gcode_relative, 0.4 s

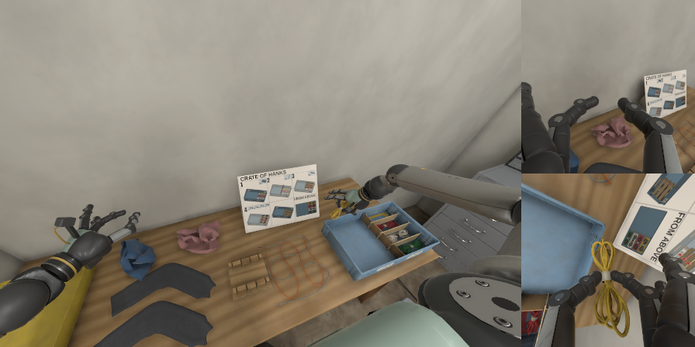R 508 -566 167, 38 11 -92, 82 43 39, 10, tips 0 -17 145, 23 79 144, 0 10 146, -23 80 144. L 556 237 398, 85 -48 -21, -49 -87 0, 28, tips 0 24 145, 23 -103 129, 0 -22 147, -23 -102 129. Base. Camera 135 -27 817, 72 -26 -64, -33 -94 0

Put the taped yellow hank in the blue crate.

T1 G91 G1 X-0.5 Y-1.6 Z-0.7 A0.1 B0.0 C0.0 S0.3
T2 G91 G1 X-0.5 Y-1.9 Z0.6
M100 (base) -18.9 -114.9 0.2
